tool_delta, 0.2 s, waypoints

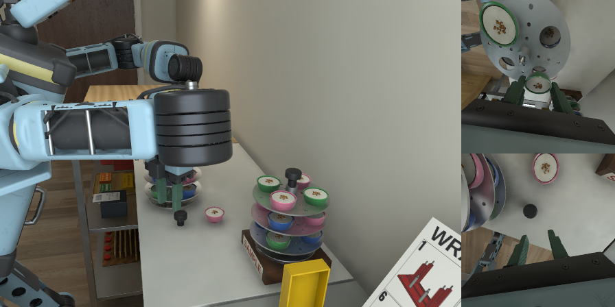R -124 418 723, 0 100 1, 78 0 -62, 40. L -98 337 867, 7 94 -34, 98 0 20, 50. Camera 507, 2 37 93, 100 -5 0

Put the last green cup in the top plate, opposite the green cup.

R500500500 L503499505500500500490
